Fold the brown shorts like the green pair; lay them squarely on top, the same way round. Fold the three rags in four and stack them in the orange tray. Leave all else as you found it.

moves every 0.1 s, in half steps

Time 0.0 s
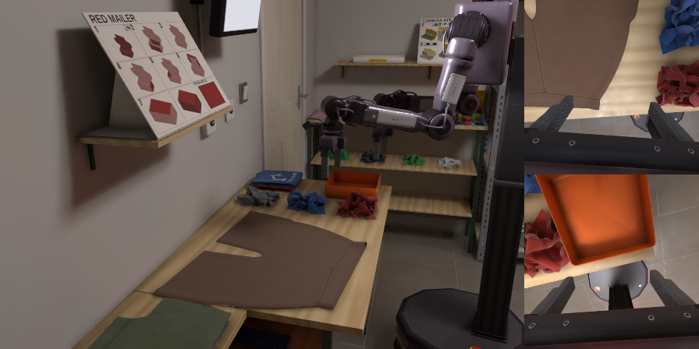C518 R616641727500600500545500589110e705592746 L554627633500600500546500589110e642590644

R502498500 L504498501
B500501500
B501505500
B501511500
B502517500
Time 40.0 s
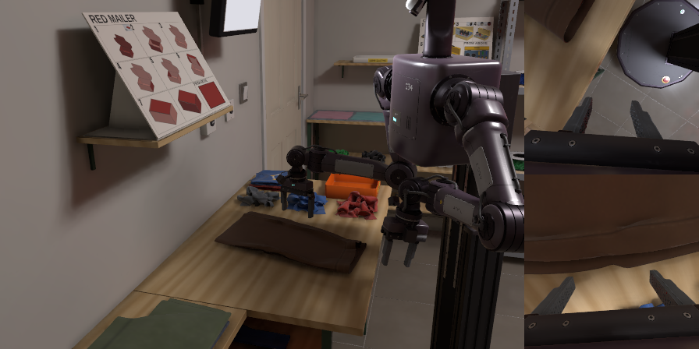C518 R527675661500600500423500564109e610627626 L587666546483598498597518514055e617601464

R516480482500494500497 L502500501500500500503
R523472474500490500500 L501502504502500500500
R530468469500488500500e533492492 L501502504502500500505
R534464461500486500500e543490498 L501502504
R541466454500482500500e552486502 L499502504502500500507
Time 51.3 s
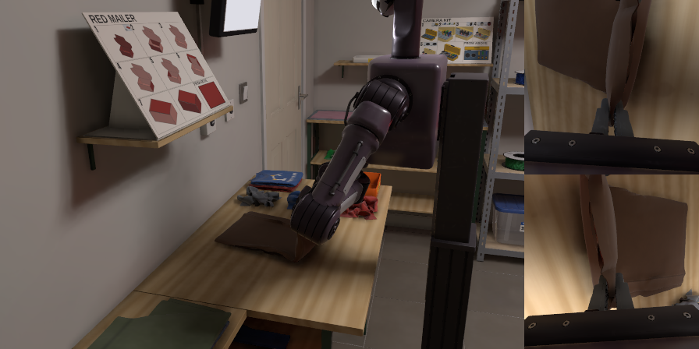C518 R539656617457590512419457540010e617606683 L525656585462590524584544467007e527608495

R447470526504500507500 L449470525503500506500e540522495
R449476525503500506500 L449476525503500506500e545530509
R447480524 L449480525e548534520
R446480525 L447482524
R447482526 L445484524
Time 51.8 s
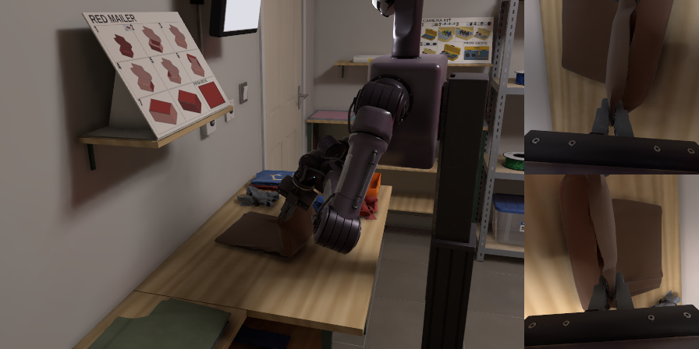C518 R524650624455588513420454539010e622616669 L510650592460588525582546467007e540616499

R447484526 L447486524
R447488526 L449488525
R452492522 L452490522
R464494518 L463494517
R476496513 L476496510
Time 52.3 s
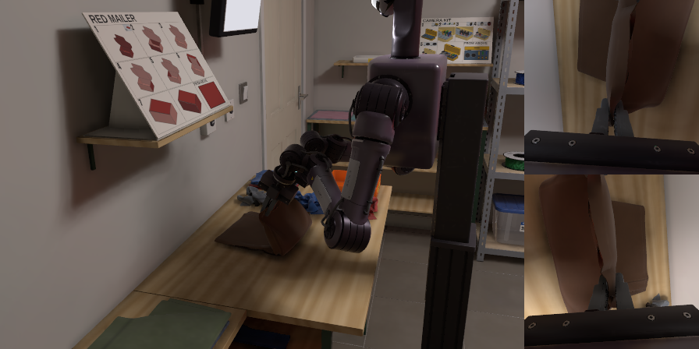C518 R511648631455588513420454539010e618623655 L497648599460588525582546467007e548623510

L490496504
R500498500
hold
hold
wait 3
L501498499
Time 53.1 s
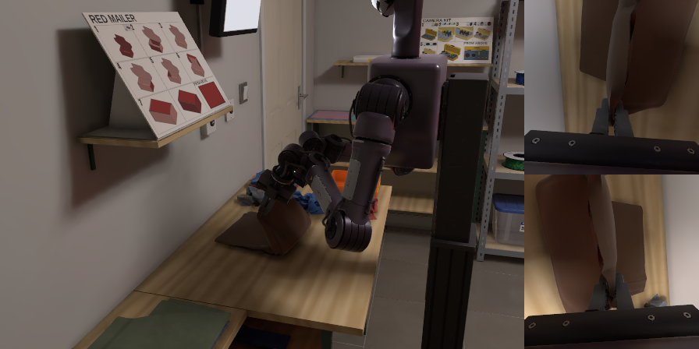C518 R511648631455588513420454539010e617623654 L496648599460588525582547467007e549624512

Le511500492
Le519502485
Le520502486
Le520502492
Le521502493
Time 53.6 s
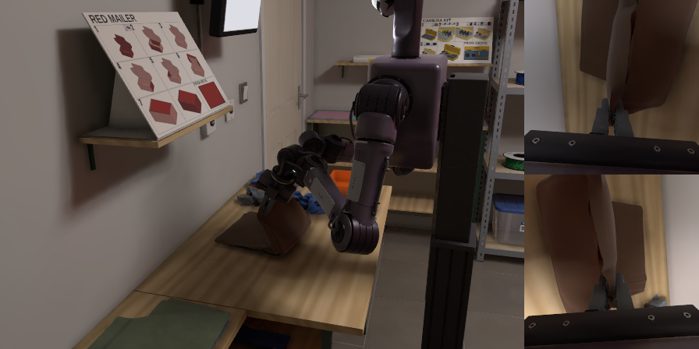C518 R511648631455588513420454539010e617624654 L496648599460588525582547467007e552624509

Le520502495
Le517502497
Le516502499
Le514502500
Le514502503
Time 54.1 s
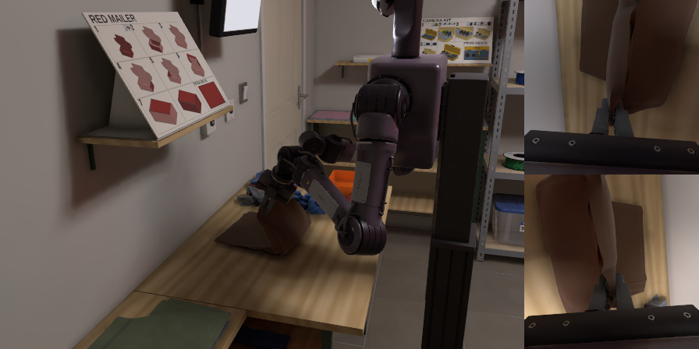C518 R511648631455588513420453539010e617623654 L496648599460588525582547467007e556624507

R500498500 L500498500
R491498506 L493500504500500500500e508506520
R480498511 L480500508499500499500e507510533
R465502515499500499500 L466502514e501510547
R453506521499500496500 L455504522499500496500e494508559
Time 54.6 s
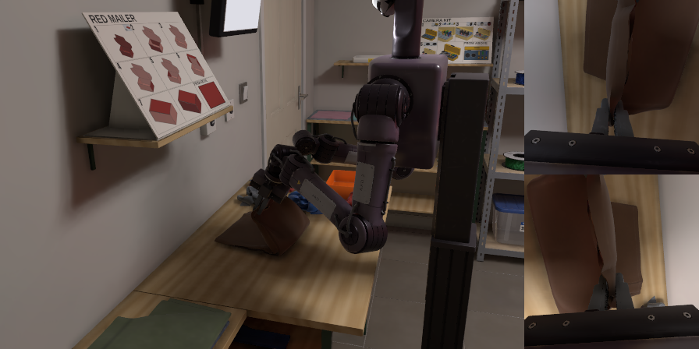C518 R504648634456589512420455539010e614625649 L490648602461589524583545467007e557626514

R449508525499500496500 L446508525499500496500
R447510526499500496500 L447512526499500496500
R449512525499498496500 L446512525497500497500
R449512525 L447514524497500497500
R450516524499500496500 L449516522499502496500
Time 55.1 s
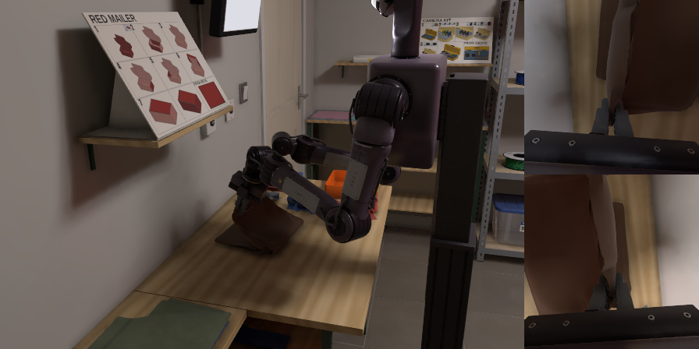C518 R489652641460591511418459539010e600626640 L475652609466591522585540466007e552626529

R450520524496500493500 L452520522499502493500
R452526522496500490500 L455526522497500491500
R455530522496500490500 L455532522494500491500
R457534522496498490500 L455536519496500490500
R460538519496500490500 L459536518496500490500
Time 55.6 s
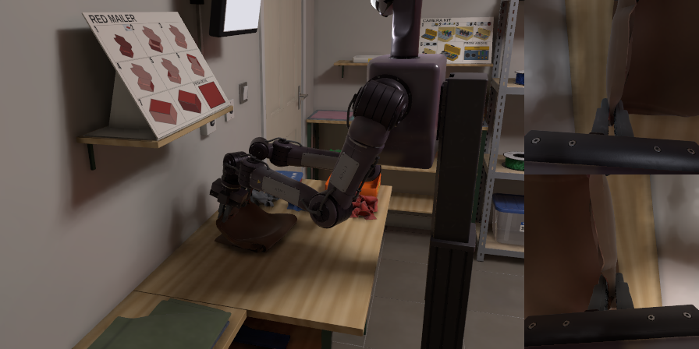C518 R476661648470595506414470540010e584622636 L461662616475595519588530464007e543621543

R464538518497500491500 L465536515496502490500
R470534515497498491500 L470536512496502490500
R477532511494500491500 L477534511496500493500
R482530510496500493500 L480530508496500493500
R486526508499500493500 L484526507496500493500
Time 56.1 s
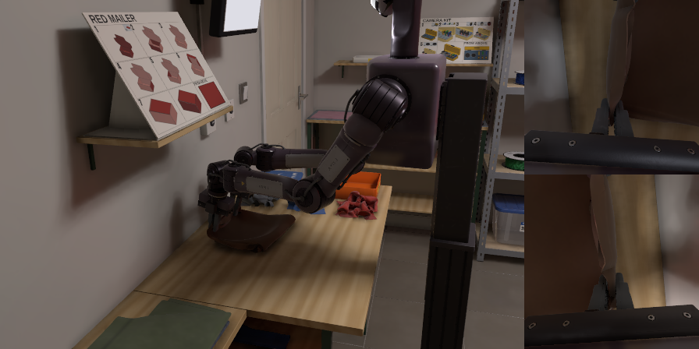C518 R468672651478597502411479541010e571616637 L453672619484598515590521462007e533614552

R489522506497500494500 L490522504497500494500
R493518504497500494500 L493518501499500496500
R497512503 L496512501
R499506501 L497504500
L501500499500500500500
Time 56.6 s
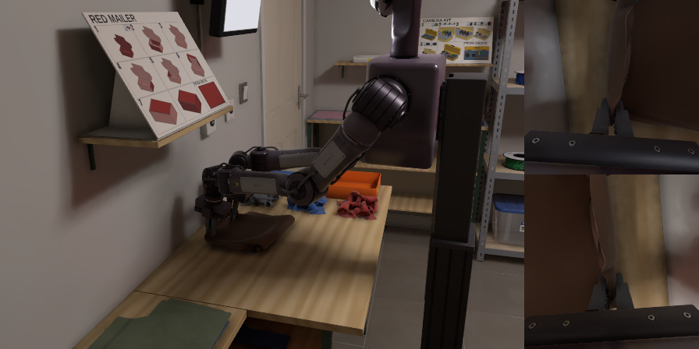C518 R466676652481598501411482541010e566612638 L451676620486598513591518461007e529610555

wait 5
L500498497
hold
hold
hold
R494498503 L503498497
